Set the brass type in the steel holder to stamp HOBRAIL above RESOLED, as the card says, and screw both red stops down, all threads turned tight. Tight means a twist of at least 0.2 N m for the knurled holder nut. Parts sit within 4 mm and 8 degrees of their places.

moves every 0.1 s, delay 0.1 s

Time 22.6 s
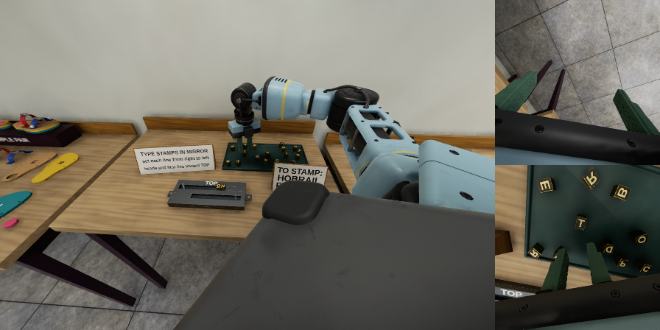C542 R500602394500600499596500527027e565544354 L396540220500600500438500421110e396516149 E448541

R523507545501533500500
R518505534501525500500e490498503
R510503520501515500500
R503500508
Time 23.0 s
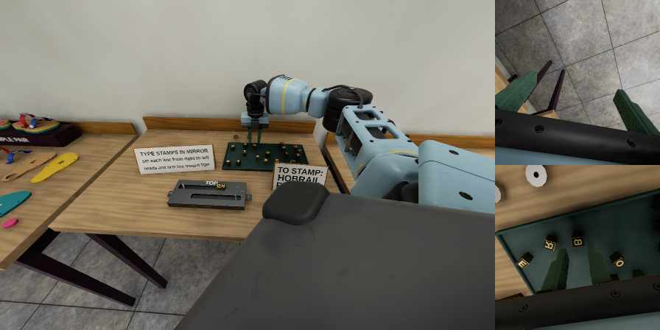C542 R508603409500600500599500489027e562543354 L396539220500600500438500421110e396516149 E448541

hold
hold
R500501500
hold
hold
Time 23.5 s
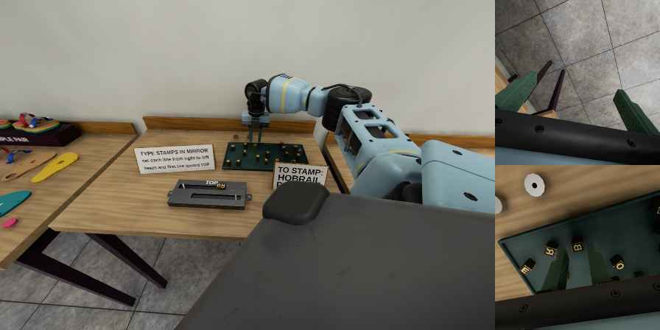C542 R508603409500600500599500488027e562543354 L396539220500600500438500421110e396516149 E448541

R500503500
R500506501
R500511501
R500515500
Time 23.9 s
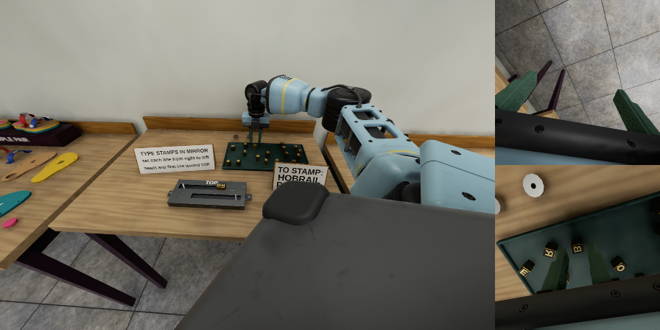C542 R508605410500600500599500488027e561544354 L396539220500600500438500421110e396516149 E448541

R500513500500501500500
R500509500500501500473
R499504500500500500500
hold
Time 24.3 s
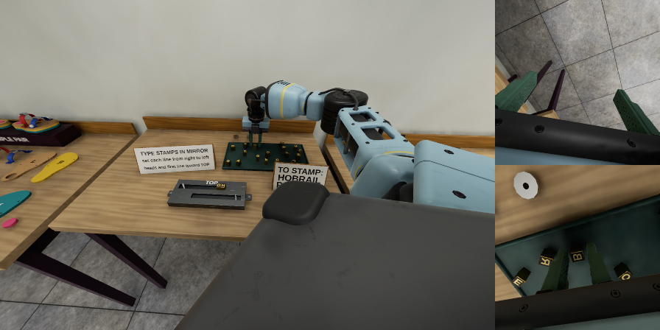C542 R508610410500600500599500488018e561545354 L396539220500600500438500421110e396516149 E448541

R500500500
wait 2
R500499500
R500493500
R500485500
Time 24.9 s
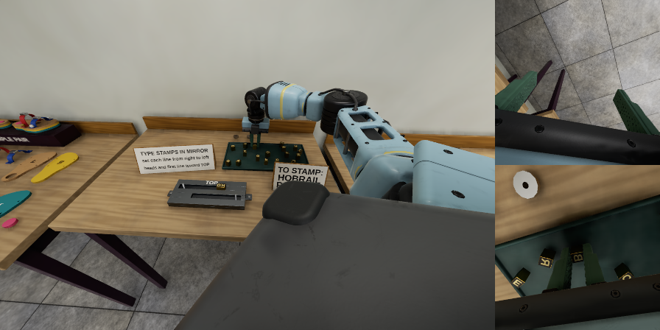C542 R508609410500600500599500488017e561545354 L396539220500600500438500421110e396516149 E448541

R498480497500498500500
R495479491500493500500
R486483477500483500500
R478489463500473500500
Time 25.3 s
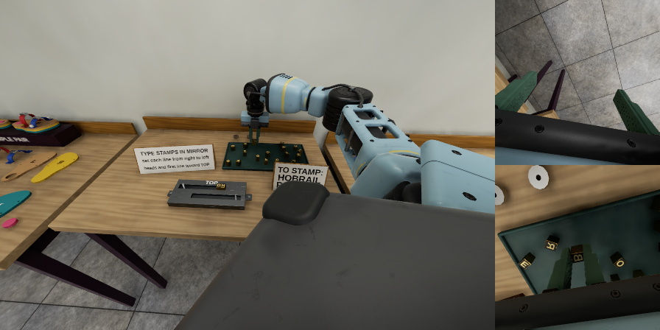C542 R505601405500600500600500501017e563543354 L396539220500600500438500421110e396516149 E448541

R472492454500467499500
R470492450499464500500
R469494449499463500500e495495501
R469496449499463500500
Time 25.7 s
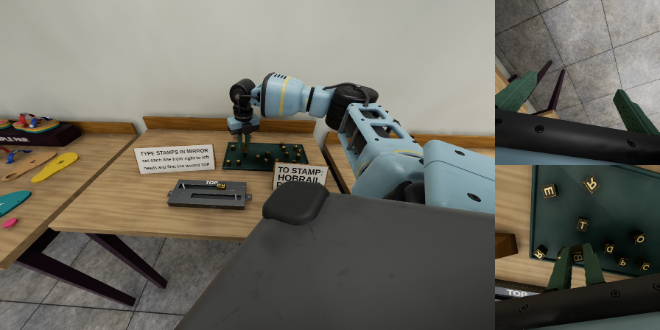C542 R493598384500600501586500551017e563541354 L396539220500600500438500421110e396516149 E448541

R469499448499463500500
R470502449500463500500
R470505449500463500500
R470506450499464500500e474498502
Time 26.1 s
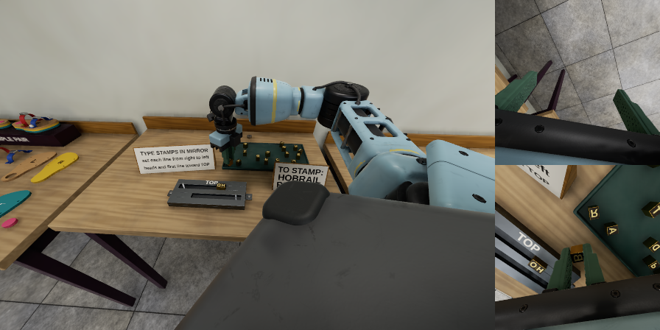C542 R479598361500600501544499590017e556541355 L396539220500600500438500421110e396516149 E448541

R473505455499468500500e472496501
R477504463500474500500
R487504478500484500500
R495501491
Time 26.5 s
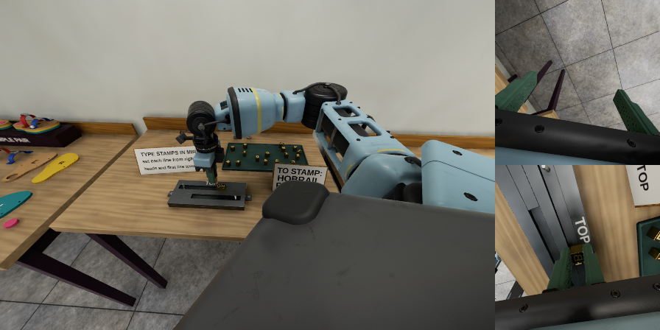C542 R470601346500600501507499600017e546542355 L396540220500600500438500421110e396516149 E448541

R500500498499499500500
R500500500
R500500501500500500500
R500500500
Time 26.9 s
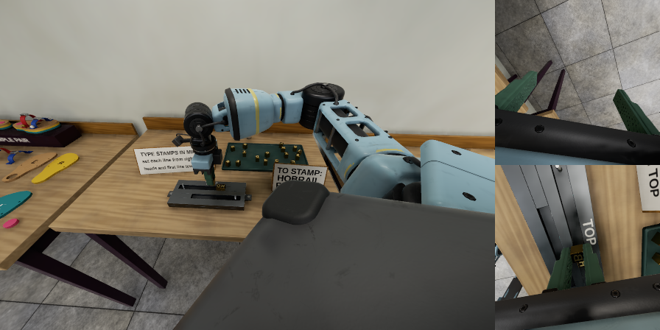C542 R470601346500600500506500600017e545542355 L396540220500600500438500421110e396516149 E448541

R500500500
R500503501
R499506502
R499510501
R499513500
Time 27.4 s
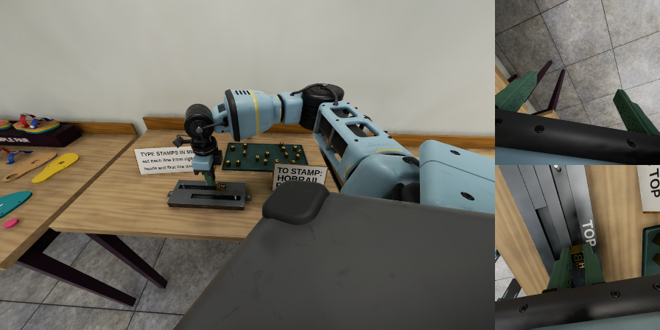C542 R469603346500600500506500600017e545543355 L396540220500600500438500421110e396516149 E448541

R500514500
R501512500
R502509500
R503505500
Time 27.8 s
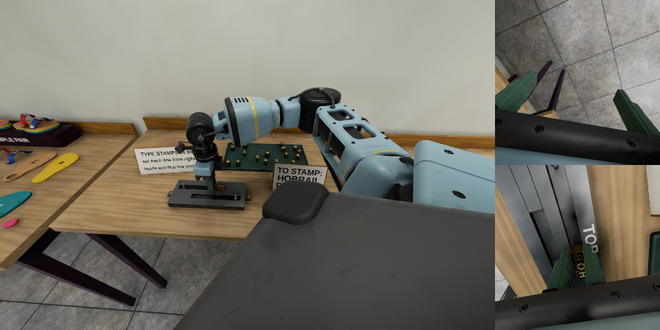C542 R469609346500600500506500600017e545545355 L396540220500600500438500421110e396516149 E448541

R503503500
hold
hold
R502502501500500500510
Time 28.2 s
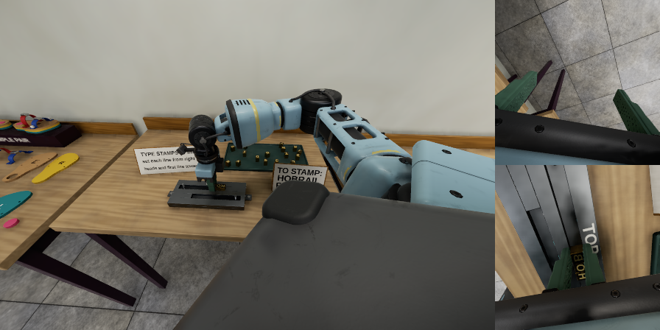C542 R470609346500600500506500600017e546545355 L396540220500600500438500421110e396516149 E448541

hold
R501501500
hold
R500498500
R500490501500502500500
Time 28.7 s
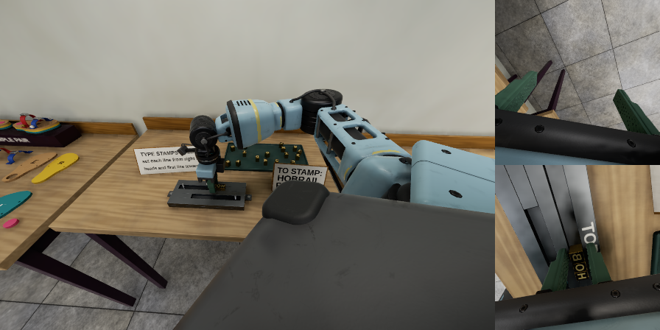C542 R470610346500600500506500600027e546545355 L396540220500600500438500421110e396516149 E448541

R501483504500507500500
R503485512500520500500
R505490520500534500500
R507493525500545500500e507494500
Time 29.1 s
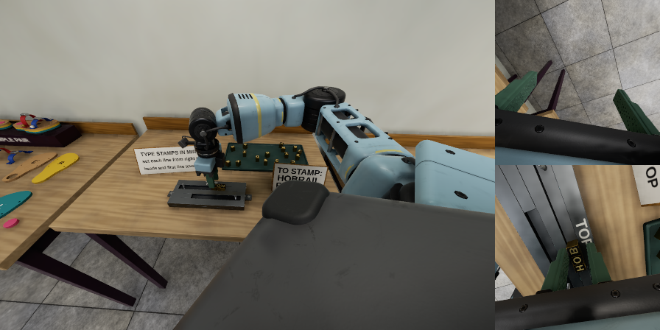C542 R471604350500600500528500596027e548544355 L396540220500600500438500421110e396516149 E448541

R508494528500550500500
R508495529500552500500
R508496529500554500500
R508500529499553500500
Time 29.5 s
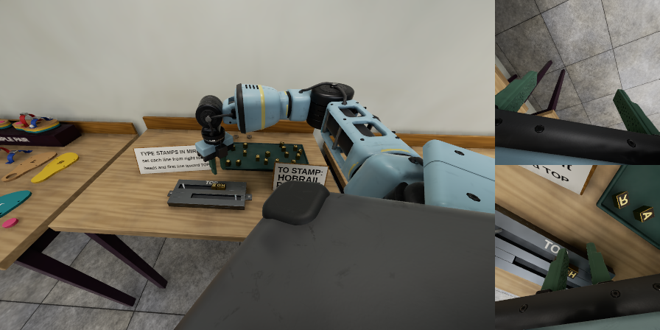C542 R475601361500600500586500551027e551542355 L396539220500600500438500421110e396516149 E448541

R509503530500553500500e503500500
R509505529500553500500e503499500
R508505528500551500500e501500500
R506504523500542500500
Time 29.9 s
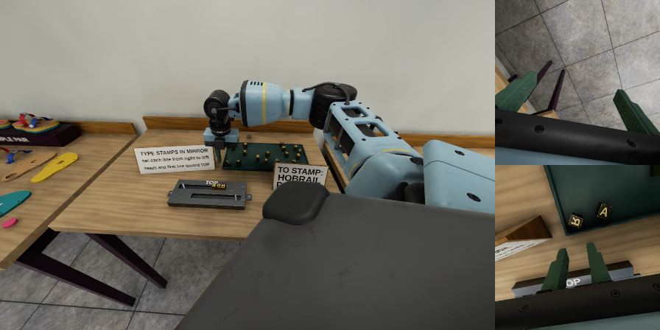C542 R479602374500600500596500473027e553542355 L396539220500600500438500421110e396516149 E448541

R504503517500531500500
R502502509501517500500
hold
hold
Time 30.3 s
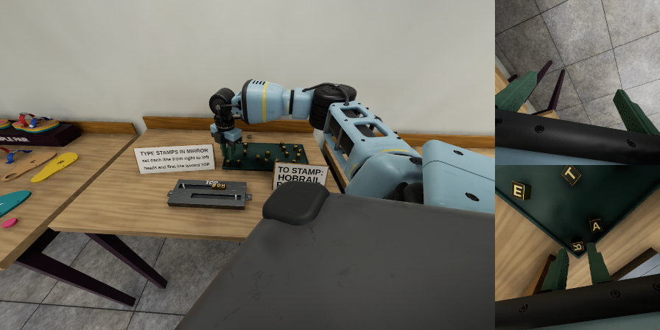C542 R480603380500600500579500439027e553542355 L396539220500600500438500421110e396516149 E448541

R500500500500500500500
hold
hold
R500503500
R501507500
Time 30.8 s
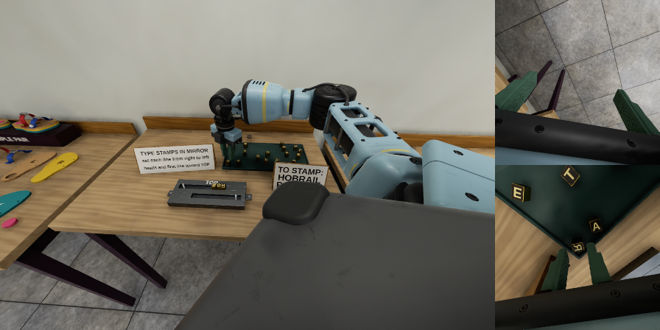C542 R480603380500600500579500439027e553542355 L396539220500600500438500421110e396516149 E448541

R501512501500501500500
R501516501
R500514500
R500509499500500500473
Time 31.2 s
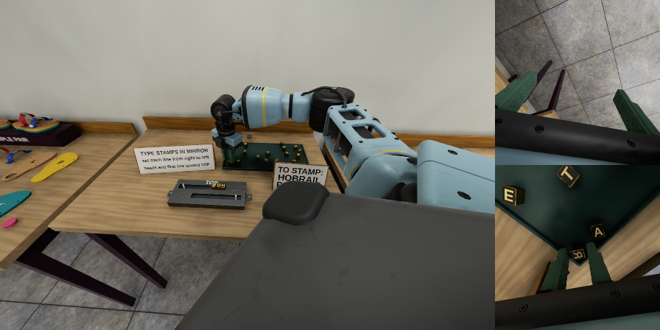C542 R481609380500600500578500438027e552544355 L396539220500600500438500421110e396516149 E448541

hold
R500501500
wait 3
R499499500
R499493500
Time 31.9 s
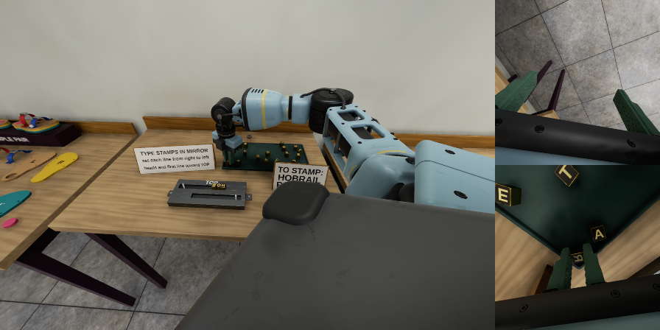C542 R481610380500600500578500438017e552545355 L396539220500600500438500421110e396516149 E448541

R500486500500499500500
R500480498500496500500
R498479495500491500500
R494483487500477500500
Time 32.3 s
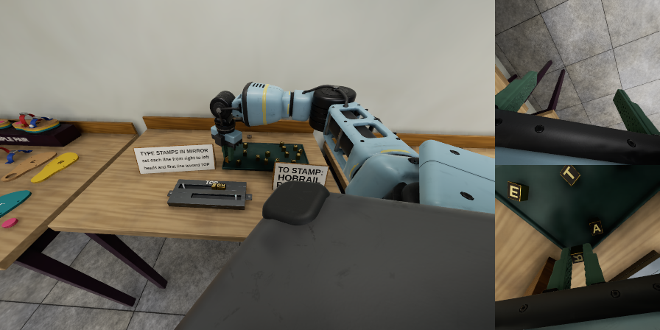C542 R480602379500600500582500443017e553542355 L396539220500600500438500421110e396516149 E448541

R490490479500462500500e497494500
R488493474500453499500e494495500
R488493471500449500500e495496500
R488495470500448500500e494497500
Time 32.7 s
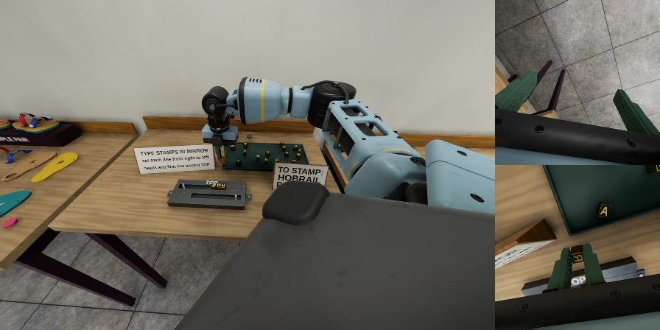C542 R476599369500600500600500506017e551541355 L396539220500600500438500421110e396516149 E448541

R488497471500448500500
R487499471500447500500
R487502470500446500500
R487504471500447500500
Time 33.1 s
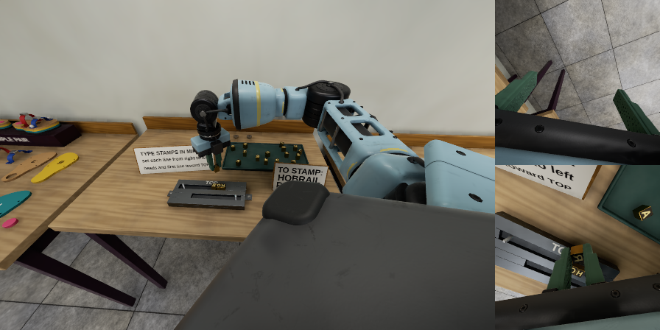C542 R470599356500600500565500576017e547541355 L396539220500600500438500421110e396516149 E448541

R488505472500450500500e487500500
R491504478500461500500e488498499
R494502485500472500500e492498499
R497501492500486500500e497500500
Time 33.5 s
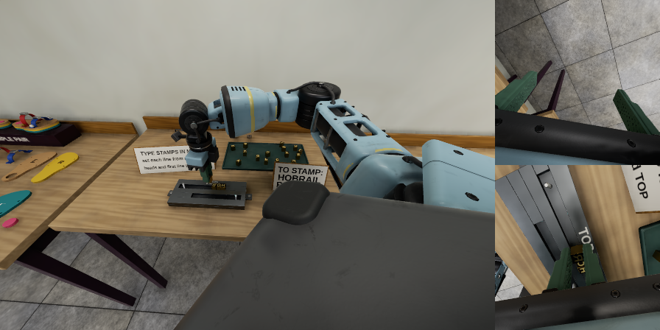C542 R465601347500600500510500600017e542541355 L396540220500600500438500421110e396516149 E448541

R500503497499496500500e498501500
Re500499500
hold
hold
